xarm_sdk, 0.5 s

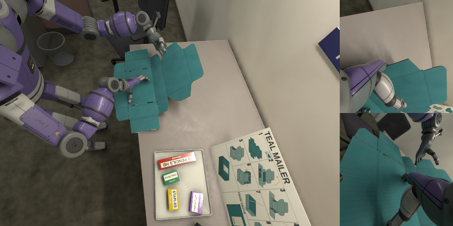R 457 -31 1, 36 -17 -92, 58 81 7, 96, tips 18 -35 107, 19 132 106, 3 131 107, -13 131 104. L 639 114 128, 28 -96 -5, -45 -18 87, 68, tips 15 -5 125, 21 -88 126, 4 -88 125, -12 -90 122. Base. Camera 480 -537 810, 15 40 -91, 98 -16 9
right.set_servo_cartesian([456.6, -30.6, 1.1, 175.3, 23.1, 142.4])
right.set_gripper_position(850)
right.move_thumb(18.3, -35.3, 106.6)
right.move_index(19.0, 131.8, 105.5)
right.move_middle(3.2, 130.7, 107.5)
right.move_ring(-12.7, 130.7, 104.3)
left.set_servo_cartesian([638.6, 113.9, 128.2, 93.4, -28.9, 14.6])
left.set_gripper_position(602)
left.move_thumb(15.1, -5.1, 124.7)
left.move_index(21.3, -88.3, 125.5)
left.move_middle(4.1, -87.8, 125.3)
left.move_ring(-12.1, -90.3, 121.7)
base.move(0.0, 0.0, 0.0)

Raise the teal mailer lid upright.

right.set_servo_cartesian([455.2, -32.8, -8.4, 179.6, 19.3, 143.1])
right.move_thumb(20.0, -36.5, 105.4)
right.move_index(23.1, 124.8, 110.5)
right.move_middle(4.4, 130.7, 108.4)
right.move_ring(-12.6, 130.7, 104.2)
left.set_servo_cartesian([578.8, 113.5, 159.2, 94.5, -49.3, 3.9])
left.set_gripper_position(598)
left.move_thumb(15.2, -5.6, 124.4)
left.move_index(20.3, -88.3, 125.5)
left.move_middle(4.1, -88.2, 125.3)
left.move_ring(-12.3, -87.8, 121.7)
